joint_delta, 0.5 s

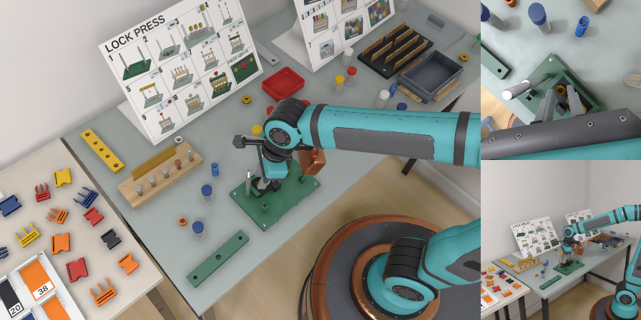R joints -4 -16 128 8 57 143, 504 54 57, 17 13 -98, 60 -80 0, 25. Camera 304 525 949, 26 -47 -84, -88 -48 0

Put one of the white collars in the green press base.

R599497415521564482507
